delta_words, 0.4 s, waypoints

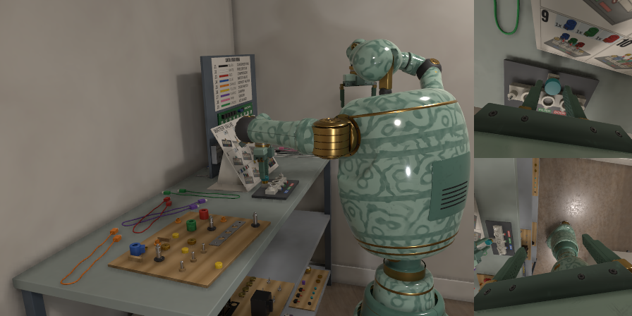R 477 206 1670, 0 100 0, 100 0 -4, 110. L 84 469 1642, 1 100 1, 35 -1 94, 41. Base. Camera 537, -1 23 97, 100 6 0

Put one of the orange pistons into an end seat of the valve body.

R right 0 L left 26 up 28 near 56 tipaway 0 close 14 B500500500
